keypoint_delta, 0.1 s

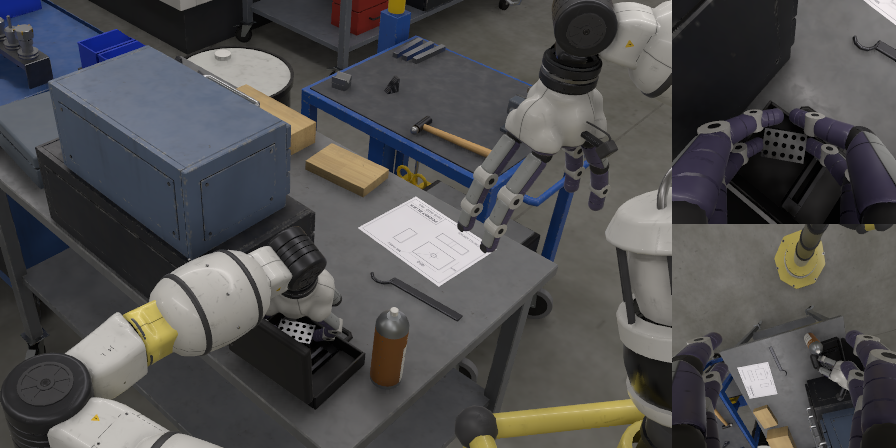R 366 785 1033, 0 100 0, -86 0 -51, 202, tips 29 -117 235, 29 116 235, -29 116 235, -29 -116 235. L -25 1219 1186, 1 90 44, 100 3 -7, 8, tips 29 20 228, 29 -13 226, -29 -47 234, -29 49 234. Camera 1269, 3 63 78, 100 -5 0

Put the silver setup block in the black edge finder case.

R500500499i500500500m500500500r500500500 L500502500504500498495500499t500501500i500500500m500534490r500466491
